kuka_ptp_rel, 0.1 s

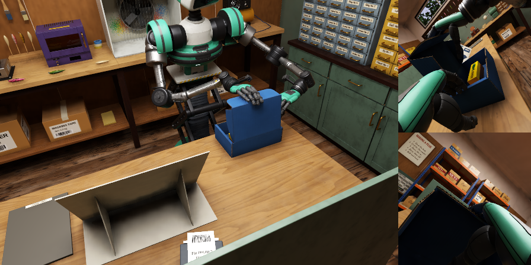R joints 42 14 -52 105 -39 -64 64, 612 7 982, 79 -1 -62, 62 0 79, 96, tips 15 -13 123, 22 110 122, 4 106 125, -12 108 122, -29 104 102. L joints 49 43 -38 76 114 -65 -74, 566 161 872, 12 -45 -89, -20 86 -47, 57, tips 15 -11 125, 21 -82 125, 3 -82 126, -13 -83 122, -28 -85 109. Torso joints 230. Base. Camera 1452 -563 1584, -76 29 -58, 40 92 -6

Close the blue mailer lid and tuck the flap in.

R: PTP_REL {A1 -1.42, A2 0.40, A3 -0.14, A4 2.19, A5 0.26, A6 -1.40, A7 -0.81}
R: SET_index({index_x 0.0, index_y -2.0, index_z 0.3})
L: GRIP(41.8)
